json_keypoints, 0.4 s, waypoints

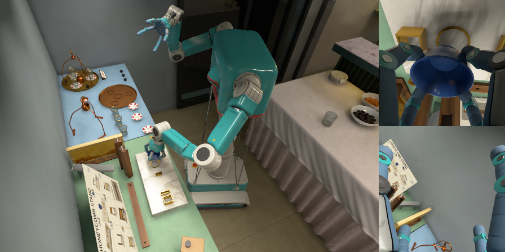R 442 -6 637, 52 84 -16, 84 -53 -7, 126, tips 0 -73 123, 72 0 123, 0 72 123, -72 0 123. L 451 264 107, 24 -6 -97, -86 45 -24, 61, tips 0 37 123, 37 0 123, 0 -37 123, -37 0 123. Base. Camera 350 1078 1160, -7 -70 -71, -100 5 4
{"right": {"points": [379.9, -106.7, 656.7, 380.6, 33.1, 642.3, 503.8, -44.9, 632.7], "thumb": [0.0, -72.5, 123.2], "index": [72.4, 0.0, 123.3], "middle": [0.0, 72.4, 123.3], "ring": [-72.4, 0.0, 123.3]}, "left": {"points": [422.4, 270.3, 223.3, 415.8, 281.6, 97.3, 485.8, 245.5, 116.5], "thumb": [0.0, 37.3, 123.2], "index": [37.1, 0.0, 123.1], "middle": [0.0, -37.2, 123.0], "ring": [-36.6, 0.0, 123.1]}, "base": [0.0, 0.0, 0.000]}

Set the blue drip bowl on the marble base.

{"right": {"points": [380.2, -107.2, 656.4, 381.0, 32.6, 642.0, 504.1, -45.5, 632.5]}, "left": {"points": [419.0, 276.8, 194.6, 418.4, 285.2, 70.3, 475.9, 255.3, 85.9], "thumb": [0.0, 24.8, 120.3], "index": [19.5, 0.0, 118.6], "middle": [0.0, -20.0, 118.6], "ring": [-19.7, 0.0, 118.7]}}
